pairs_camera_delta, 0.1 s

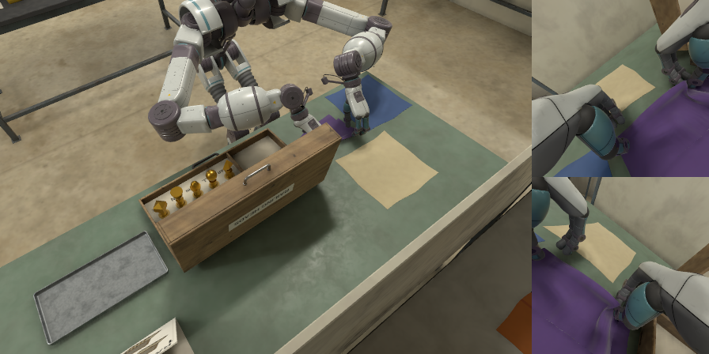R 193 -95 1362, 4 61 79, 70 54 -46, 0, tips 23 49 152, 31 68 154, 6 67 153. L 347 -198 1416, 4 61 79, -47 -69 56, 32, tips 21 -32 153, 30 -84 155, 6 -84 154. Base. Camera 1056, -4 -61 -79

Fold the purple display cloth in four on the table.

R: position x=+0 y=+0 z=+0 thumb thumb_x=+1 thumb_y=+20 thumb_z=-8 index index_x=-2 index_y=-15 index_z=-7 middle middle_x=+1 middle_y=-4 middle_z=-2 | L: position x=-5 y=-17 z=+3 rotation rx=-2.4 ry=+1.3 rz=-0.8 grip=-1 thumb thumb_x=+0 thumb_y=+0 thumb_z=+0 index index_x=+0 index_y=+0 index_z=+0 middle middle_x=+0 middle_y=+0 middle_z=+0 | base forward=+0 left=+0 turn_left=+0.0
